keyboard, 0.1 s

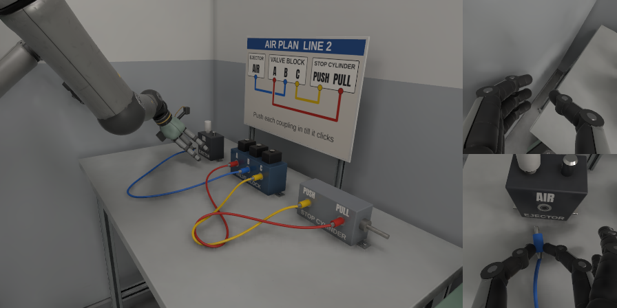R -155 381 1103, 44 81 39, 69 -2 -72, 8, tips 0 -15 144, 23 88 140, 0 11 146, -23 87 141. L -509 219 1184, 25 77 59, 92 1 -39, 24, tips 0 22 145, 23 -20 147, 0 -20 147, -23 -20 147. Base. Camera 431, 1 34 94, 100 -2 0

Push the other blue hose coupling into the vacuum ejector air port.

R> a1 r3 s1 e3 x8 thumb 0 -3 2 index 0 -2 1 middle 0 5 4 ring 0 -4 2
